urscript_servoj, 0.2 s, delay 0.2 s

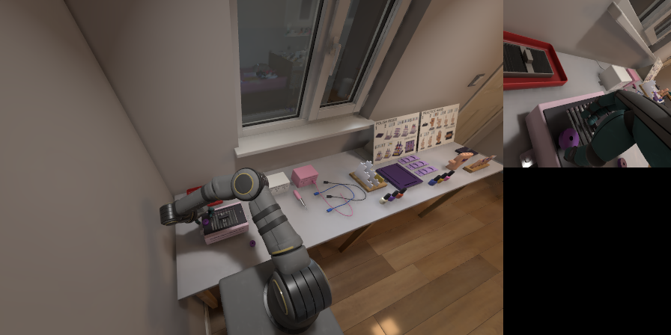R joints -1 66 56 92 95 -88 -33, 453 207 116, 0 0 -100, 47 -89 0, 44, tips 13 11 105, 20 68 105, 5 68 105. Torso joints 583. Base. Camera 17 133 819, 68 -24 -70, -33 -94 0
servoj([-0.0233, 1.1466, 0.9718, 1.6053, 1.6517, -1.5381, -0.5757])
rq_move(115)
set_thumb([0.013, 0.011, 0.105])
set_index([0.020, 0.068, 0.105])
set_middle([0.005, 0.068, 0.105])
set_torso([0.583])
set_base([0.000, 0.000, 0.0000])

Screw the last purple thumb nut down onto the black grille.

servoj([0.2881, 0.9433, 0.9983, 2.0755, 1.1696, -0.9675, -1.1130])
rq_move(113)
set_index([0.020, 0.069, 0.105])
set_base([0.000, 0.000, 0.0003])
